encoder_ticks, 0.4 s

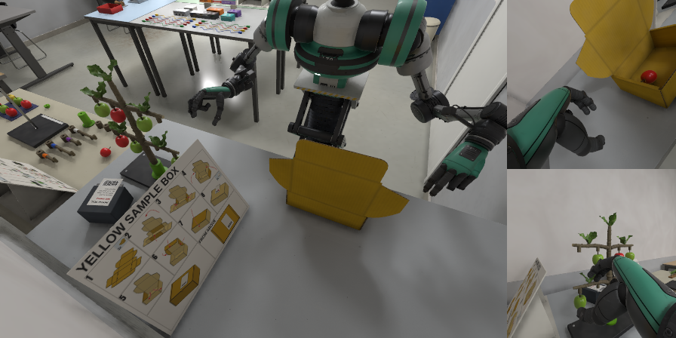R joints -5 44 -4 138 153 58 -79, 513 -291 1024, 85 12 -52, 46 -66 60, 57, tips 15 11 125, 24 83 126, 6 83 125, -10 40 66, -21 39 59. L joints -2 31 38 118 65 -83 -31, 424 415 928, 20 -8 -98, -91 37 -21, 47, tips 15 -16 124, 24 -78 125, 6 -78 125, -9 -40 66, -21 -39 60. Torso joints 252. Base. Camera 1004 174 1497, -57 -34 -75, -45 89 -6
1990,2548,2003,3615,3793,2703,1145,57,15,11,125,24,83,126,6,83,125,-10,40,66,-21,39,59,2021,2403,2481,3388,2791,1106,1699,47,15,-16,124,24,-78,125,6,-78,125,-9,-40,66,-21,-39,60,252,0,0,2048

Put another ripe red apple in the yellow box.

1960,2502,2147,3520,3744,2595,1281,57,15,11,125,24,82,125,6,83,126,-10,40,66,-21,39,59,2021,2404,2481,3388,2791,1106,1699,47,15,-16,124,24,-78,125,6,-78,125,-9,-40,66,-21,-39,60,252,0,0,2048
